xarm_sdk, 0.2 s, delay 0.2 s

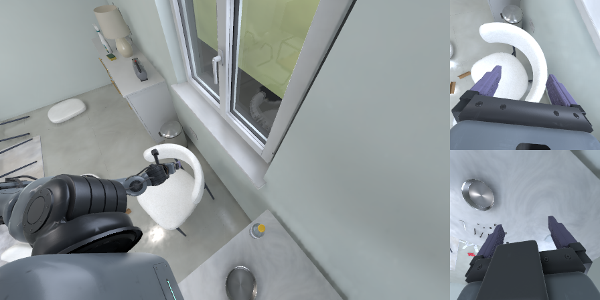R 289 -301 306, 0 0 -100, 65 -76 0, 94. L 183 540 259, 28 56 -78, 89 -45 -1, 94. Base. Head 54 57. Camera 200 56 1007, 31 44 -84, 81 -58 0
right.set_servo_cartesian([289.0, -301.2, 306.4, -179.7, -0.1, 40.7])
right.set_gripper_position(850)
left.set_servo_cartesian([183.1, 540.2, 259.0, -179.6, -38.9, 62.7])
left.set_gripper_position(850)
base.move(0.0, 0.0, 0.0)
head.move(54.3, 57.4)

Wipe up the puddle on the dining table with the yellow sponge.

right.set_servo_cartesian([289.5, -300.7, 306.3, -179.8, -0.1, 40.7])
left.set_servo_cartesian([183.6, 540.6, 259.3, -179.7, -38.9, 62.7])
base.move(-2.9, 105.8, 0.1)
